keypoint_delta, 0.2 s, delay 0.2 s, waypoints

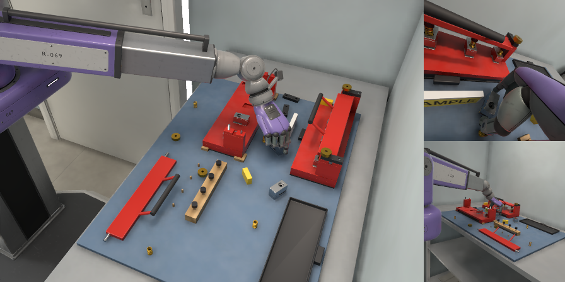R 189 779 801, 9 99 5, 51 0 -86, 32, tips 15 12 122, 16 83 123, 6 36 86, -9 31 78, -19 33 70. Base. Camera 820, 0 69 72, 100 0 0

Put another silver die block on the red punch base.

R500500500505500492495500508t500505500i499490500m500500500r500500498l501500499
